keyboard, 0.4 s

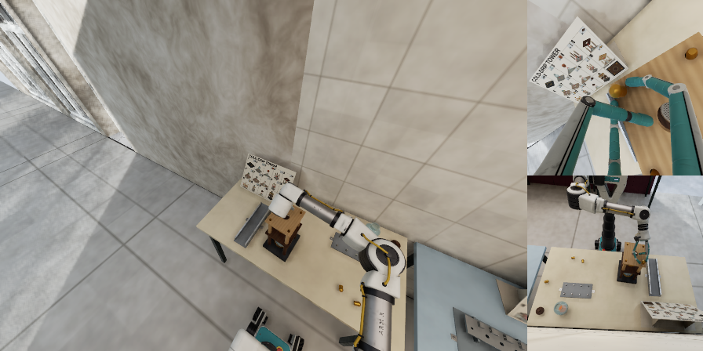R 108 808 591, 15 75 64, -7 65 -75, 57, tips 0 53 154, 23 12 200, -22 11 198. Base. Camera 1147, 0 71 70, 100 0 0

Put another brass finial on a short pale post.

> d1 r26 z2 middle 3 2 0
